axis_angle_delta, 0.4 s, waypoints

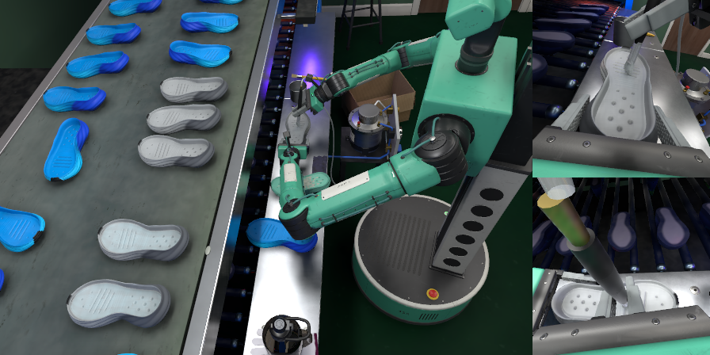R 615 -130 807, 74 30 -61, 39 -92 1, 15. L 592 -48 722, 24 -88 -40, -97 -26 0, 93. Base. Camera 151 981 1920, 32 -53 -78, -92 -38 -11

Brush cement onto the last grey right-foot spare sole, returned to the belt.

right position: -0.5 -6.7 -0.3; rotation: -0.31 -0.94 0.15 0.7; gripper: 0.0
left position: 0.0 -0.1 0.0; rotation: 0.95 0.04 0.29 0.1; gripper: 9.2
base: 0.0 0.0 0.0
